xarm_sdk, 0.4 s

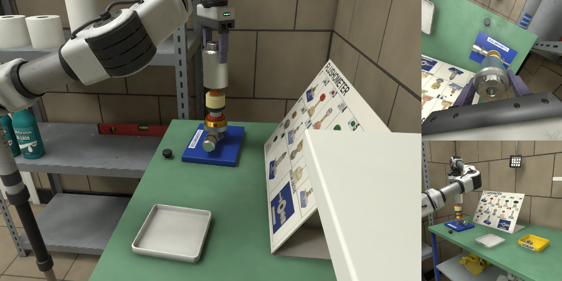R 705 290 274, 0 0 -100, -57 82 0, 67. Base. Camera 786 -557 477, -10 88 -47, 99 11 -1
arm.set_servo_cartesian([705.0, 289.9, 273.6, -180.0, 0.3, -145.1])
arm.set_gripper_position(517)
base.move(0.0, 0.0, 0.0)

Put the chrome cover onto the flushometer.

arm.set_servo_cartesian([702.8, 296.8, 254.0, -180.0, 0.6, -141.4])
arm.set_gripper_position(436)
base.move(0.0, -0.1, 0.0)
